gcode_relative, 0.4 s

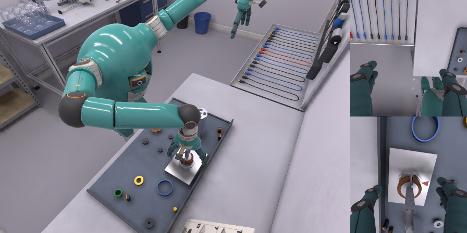R 569 -238 65, 1 1 -100, -98 -20 -1, 118, tips 0 -67 148, 12 68 148, -12 68 148. L 486 348 300, 0 0 -100, 0 -100 0, 126, tips 0 75 145, 12 -74 147, -12 -74 147. Base. Camera 748 -564 728, -38 54 -76, 83 55 -2

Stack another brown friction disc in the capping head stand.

T1 G91 G1 X-0.9 Y0.4 Z0.0 A0.0 B0.0 C0.0 S125.4
T1 M100 (thumb) 0.0 1.6 -1.0
T1 M100 (index) 0.0 -4.1 0.1
T1 M100 (middle) 0.0 -3.1 0.1
